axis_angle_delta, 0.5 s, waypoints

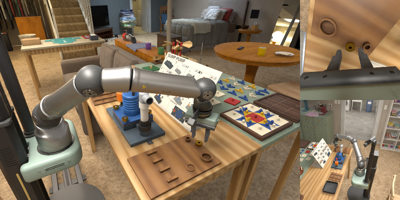R 560 -405 59, 13 8 -99, -50 86 0, 41. Base. Camera 105 -837 542, 42 78 -47, 88 -48 -1

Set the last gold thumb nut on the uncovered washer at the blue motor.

position: 0.1 0.2 -3.1; rotation: -0.12 -0.68 -0.73 0.3
base: 0.0 0.0 0.0
